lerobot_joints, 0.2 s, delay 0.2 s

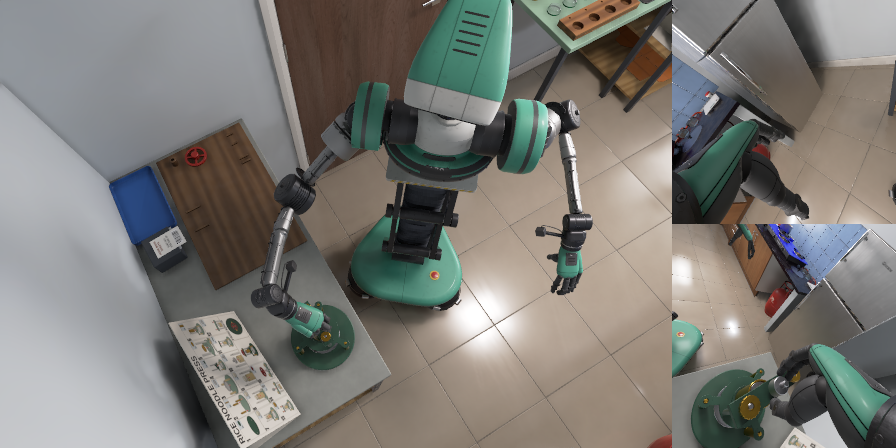R joints 52 38 -29 66 82 -93 -67, 542 -277 292, 0 -1 -100, 20 98 -1, 33, tips 15 23 124, 24 71 125, 6 71 125, -10 40 65, -22 39 58. L joints -57 25 36 126 44 -46 0, 226 441 121, -1 -1 -100, -98 -18 1, 96, tips 15 12 123, 21 -101 126, 4 -106 126, -13 -107 122, -28 -104 102. Torso joints 438. Base. Camera 767 -99 1609, -37 -12 -92, -19 98 -5
{"right_j1.pos": 52.2, "right_j2.pos": 38.0, "right_j3.pos": -28.5, "right_j4.pos": 66.1, "right_j5.pos": 82.2, "right_j6.pos": -92.8, "right_j7.pos": -67.2, "right_grip.pos": 34, "right_thumb_x.pos": 15.0, "right_thumb_y.pos": 22.9, "right_thumb_z.pos": 124.1, "right_index_x.pos": 24.0, "right_index_y.pos": 70.6, "right_index_z.pos": 125.1, "right_middle_x.pos": 6.4, "right_middle_y.pos": 70.8, "right_middle_z.pos": 125.2, "right_ring_x.pos": -9.6, "right_ring_y.pos": 40.0, "right_ring_z.pos": 64.9, "right_little_x.pos": -21.6, "right_little_y.pos": 39.2, "right_little_z.pos": 58.2, "left_j1.pos": -56.7, "left_j2.pos": 25.5, "left_j3.pos": 36.1, "left_j4.pos": 126.5, "left_j5.pos": 43.5, "left_j6.pos": -45.9, "left_j7.pos": 0.5, "left_grip.pos": 100, "left_thumb_x.pos": 15.0, "left_thumb_y.pos": 11.9, "left_thumb_z.pos": 123.1, "left_index_x.pos": 21.2, "left_index_y.pos": -101.1, "left_index_z.pos": 125.7, "left_middle_x.pos": 3.6, "left_middle_y.pos": -106.0, "left_middle_z.pos": 125.7, "left_ring_x.pos": -12.6, "left_ring_y.pos": -107.2, "left_ring_z.pos": 121.9, "left_little_x.pos": -27.9, "left_little_y.pos": -104.1, "left_little_z.pos": 102.4, "t1.pos": 438.4, "forward.pos": 0.0, "left.pos": 0.0, "turn_left.pos": 0.0}

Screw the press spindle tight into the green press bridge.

{"right_j1.pos": 59.3, "right_j2.pos": 33.5, "right_j3.pos": -32.3, "right_j4.pos": 54.2, "right_j5.pos": 83.0, "right_j6.pos": -101.6, "right_j7.pos": -84.2, "right_grip.pos": 24, "right_thumb_x.pos": 15.1, "right_thumb_y.pos": 30.0, "right_thumb_z.pos": 123.1, "right_index_x.pos": 23.0, "right_index_y.pos": 67.0, "right_index_z.pos": 125.2, "right_middle_x.pos": 6.5, "right_middle_y.pos": 66.4, "right_middle_z.pos": 124.3, "right_ring_x.pos": -9.6, "right_ring_y.pos": 40.1, "right_ring_z.pos": 65.2, "right_little_x.pos": -20.6, "right_little_y.pos": 39.6, "right_little_z.pos": 58.7, "left_j1.pos": -56.7, "left_j2.pos": 25.4, "left_j3.pos": 36.1, "left_j4.pos": 126.6, "left_j5.pos": 43.5, "left_j6.pos": -45.9, "left_j7.pos": 0.5, "left_grip.pos": 100, "left_thumb_x.pos": 15.0, "left_thumb_y.pos": 12.0, "left_thumb_z.pos": 123.5, "left_index_x.pos": 21.3, "left_index_y.pos": -104.9, "left_index_z.pos": 124.7, "left_middle_x.pos": 3.7, "left_middle_y.pos": -106.2, "left_middle_z.pos": 125.7, "left_ring_x.pos": -12.6, "left_ring_y.pos": -107.2, "left_ring_z.pos": 121.9, "left_little_x.pos": -27.8, "left_little_y.pos": -104.4, "left_little_z.pos": 102.5, "t1.pos": 438.4, "forward.pos": 0.0, "left.pos": 0.1, "turn_left.pos": 0.0}
